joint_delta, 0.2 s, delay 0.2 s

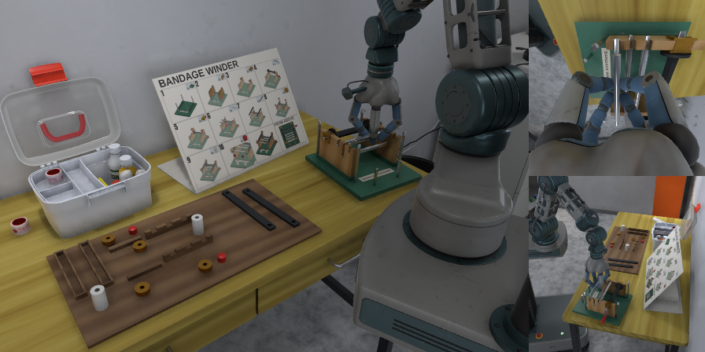R joints 83 -43 17 123 4 39 32, 319 -386 126, -3 -5 -100, 27 -96 4, 19, tips 0 -19 156, 19 0 156, 0 19 156, -18 0 156. Torso joints 582. Base. Camera 32 637 624, 44 -73 -52, -86 -52 0

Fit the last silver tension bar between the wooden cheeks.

R500501505501500494500485t500504498i493500498m500493496r508500496 B500500500
